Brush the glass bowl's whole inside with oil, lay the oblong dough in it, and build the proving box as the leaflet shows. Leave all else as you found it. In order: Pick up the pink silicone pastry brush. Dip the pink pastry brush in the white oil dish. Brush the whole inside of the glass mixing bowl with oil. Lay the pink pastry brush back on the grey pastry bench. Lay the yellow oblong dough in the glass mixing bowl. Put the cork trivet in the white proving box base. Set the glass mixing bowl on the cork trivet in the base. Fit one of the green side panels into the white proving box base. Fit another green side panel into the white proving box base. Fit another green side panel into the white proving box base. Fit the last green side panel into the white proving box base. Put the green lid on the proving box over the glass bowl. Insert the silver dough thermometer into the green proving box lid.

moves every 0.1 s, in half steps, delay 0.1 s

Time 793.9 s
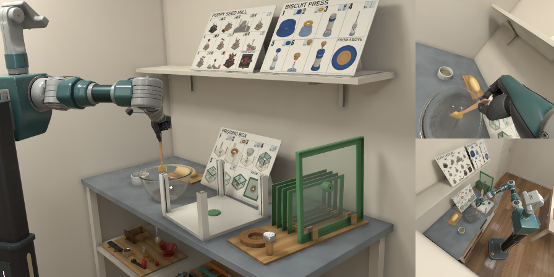C513 R443604704506597524510476596000t516538624i517553625m507545563r490543556l478541551e447539591

R496538501
R495520497
hold
hold
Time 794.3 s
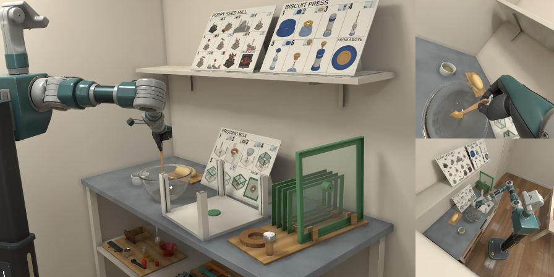C513 R443613704506597524510476597000t516538624i517553625m507545563r490543556l478541551e448541594

hold
R497514496
R497532492500500498500
R494554489493500497500
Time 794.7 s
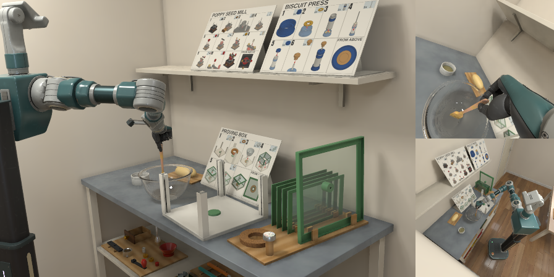C513 R443614704506597524510476596000t516538624i517553625m507545563r490543556l478541551e448541594

R494560487488498498500
R493550469478500501500
R493526451472500502500t501512496
R491500455466500503500
